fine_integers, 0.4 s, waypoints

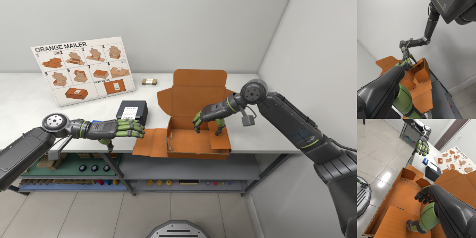R 454 -114 888, -1 0 -100, 21 98 0, 59, tips 16 10 124, 21 83 126, 4 84 125, -13 85 122, -27 87 109. L 397 189 879, 4 -54 -84, -5 84 -54, 96, tips 15 37 107, 21 -130 107, 4 -130 108, -12 -131 104, -31 -125 83. Base. Head 0 47. Camera 102 2 1337, 68 0 -73, 0 -100 0
45389,-11405,88796,-3241,-31125,-57,5876,1593,1009,12412,2081,8341,12554,412,8428,12506,-1276,8488,12169,-2727,8661,10926,39731,18947,87888,-878,29851,-8836,9600,1495,3651,10669,2107,-13005,10685,398,-13017,10831,-1244,-13078,10421,-3102,-12470,8340,0,0,0,-1,8194

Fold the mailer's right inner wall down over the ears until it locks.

45341,-11273,84381,-3261,-31144,-59,5944,1537,936,12426,2123,8338,12557,417,8432,12502,-1273,8505,12163,-2708,8621,10930,39766,18909,87881,-865,29849,-8801,9600,1488,3660,10660,2105,-13055,10678,409,-12983,10867,-1227,-13009,10476,-3037,-12442,8415,1,7,5,1,8191
